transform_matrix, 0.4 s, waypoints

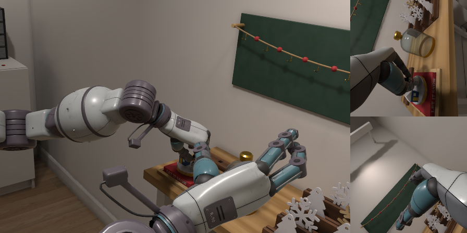R 741 -206 317, 65 75 12, 70 -65 30, 119, tips 21 -14 152, 30 130 154, 6 130 155. L 882 187 83, 42 38 -82, -80 58 -15, 4, tips 22 -42 153, 24 -77 155, 9 -56 79. Camera 409 -632 557, 41 84 -35, 91 -41 8
right matrix: -0.308 0.697 0.647 0.741 0.112 -0.649 0.753 -0.206 0.945 0.304 0.122 0.317; gripper: 0.119; thumb: 0.021 -0.014 0.152; index: 0.030 0.130 0.154; middle: 0.006 0.130 0.155
left matrix: -0.421 -0.803 0.422 0.882 -0.722 0.578 0.379 0.187 -0.548 -0.146 -0.823 0.083; gripper: 0.004; thumb: 0.022 -0.042 0.153; index: 0.024 -0.077 0.155; middle: 0.009 -0.056 0.079

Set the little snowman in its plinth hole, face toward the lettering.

right matrix: -0.308 0.698 0.647 0.741 0.111 -0.649 0.753 -0.206 0.945 0.304 0.122 0.317
left matrix: -0.421 -0.802 0.423 0.882 -0.722 0.579 0.378 0.187 -0.548 -0.146 -0.823 0.081; gripper: 0.007; thumb: 0.021 -0.040 0.153; index: 0.023 -0.079 0.155
